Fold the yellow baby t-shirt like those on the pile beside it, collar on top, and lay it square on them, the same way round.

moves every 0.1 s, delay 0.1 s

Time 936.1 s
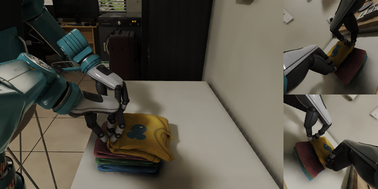C527 R482577353516598511590481538000t514532625i521547624m504548626e466517268 L482577380516598490409519538000t515463625i517448626m504452625e431561459

R487507501500499498500 L487507501500501498500
R487507501500499498500 L488506501500501499500
R488506500e500507504 L489505501500501499500
R490505500499499499500 L490505500500501499500
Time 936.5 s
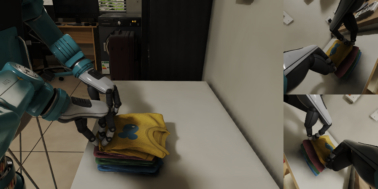C527 R476580353518598511590479539000t514532625i521547624m504548626e465521269 L476580380518598490410521539000t515463625i517448626m504452625e426562461

R492504500499499499500 L492504500500501499500
R495502500 L496502500
hold
R500501500500500500500
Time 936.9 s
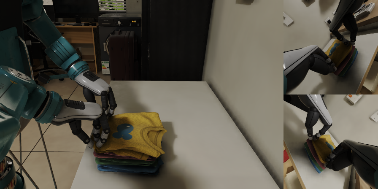C527 R474581354519598511589478540000t515532625i521547624m504548626e465522270 L474581380519598489411522540000t515463625i517448626m504452625e424562462

hold
hold
hold
L500501501
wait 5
Ri498488495 Lm500504498
Rt502517494i499497498m501499497 L499500500t502486495i503509496m500499499
R499500500t501505498i500509501m500511500 Lt501500498i504496499m500489500
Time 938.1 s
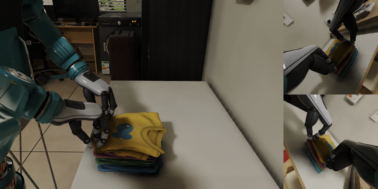C527 R474581354519598511589478540000t515532625i522546624m504548626e465522270 L474581380519598490411522540000t515463625i517448626m504452625e424562462

Rt500497499i500517501m500515500 Lt500509500i503488501m500485501
R499500500t500494500i499516501m500513500 L499499500t499511500i502484501m500486501
R500500500500500501500t500492500i499515499m500511499 Li501489500m500491501
R500499500t500496501i500506500m500505500 L500499500t500504500i501496499m500496500
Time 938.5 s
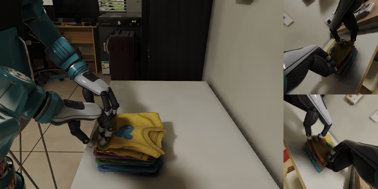C527 R474581354519598510589478540018t515530624i521563626m504563625e465522270 L474581380519598490411522540019t515470624i521435627m504437625e423562462

R500498499t500499500i500501499m500502500 L500498501500500501500i500501499
R500497499500500501500i500498500 L500497501
R501496499500500502500i500498500m500499500 L501496501500500502500
R502494498500500503500 L502493501500500503500
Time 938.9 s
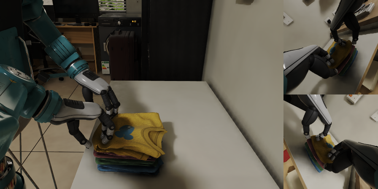C527 R474580353517598510589480540023t515528624i521566625m504566625e465521270 L474580381518598490411520540023t515472624i521435625m504434625e424562462

R502491497500500503500 L502490502500501504500
R501488496500499504500 L502488504500501504500
R502487496500500504500 L502488506501500503500e512493502
R504487494499502503500 L504487506501498503500
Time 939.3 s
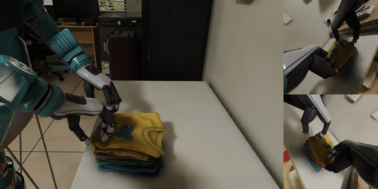C527 R474576352512599510590485540022t515528624i521565625m504565625e465516267 L474576382512599490410516541023t515472624i521435625m504434625e429560462

R506487493498504503500e502484497 L506488507502495503500
R508487490498506503500e502484497 L509487509502494503500
R510486488498506503500 L511486511502494503500
R512486487498506503500 L512486514502494503500
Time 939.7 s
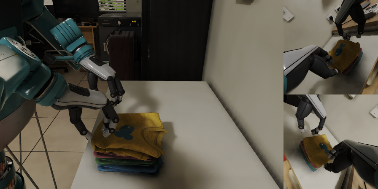C527 R477570348508599508593489535022t515528624i521565625m504565625e465510264 L477570386509599493407511535023t515472624i521435625m504434625e435559460

R514486486498506503500 L512485515502494503500
R516486484498505502500 L514486517502495503500
R517486483498505502500 L516487517502495502500
R517487483498505502500 L517487518502495502500
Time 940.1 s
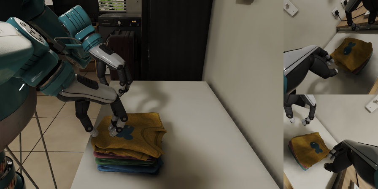C527 R483564341505600504596494527022t515528624i521565625m504565625e462504259 L483564393505600496404506527023t515472624i521435625m504434625e440556461

R517487483498505502500 L516487518502495502500
R516488483498504502500 L516488517502496502500
R515489484498504502500e493486492 L516488516502496502500
R514490486499503502500 L514490515502496502500
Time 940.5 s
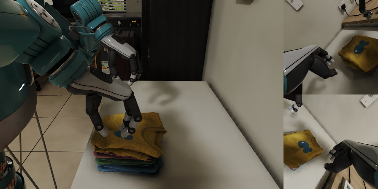C527 R490559334502600501598498521022t515528624i521565625m504565625e459498255 L490559400502600499402502521023t515472624i521435625m504434625e444552462

R513491488499503501500 L512491513501497501500
R508495492 L507495508
hold
L500500500
